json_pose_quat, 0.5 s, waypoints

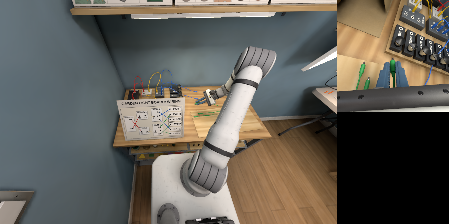R 551 -126 114, 11 73 -67, 88 24 40, 10. Base. Camera -3 145 772, 59 -4 -80, -7 -100 0
{"arm": {"position": [0.551, -0.126, 0.114], "rotation": [0.167, -0.494, -0.769, -0.371], "gripper": 0.010}, "base": [0.000, 0.000, 0.000]}

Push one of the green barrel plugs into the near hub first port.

{"arm": {"position": [0.562, -0.117, 0.164], "rotation": [-0.089, -0.294, -0.861, -0.405], "gripper": 0.000}}
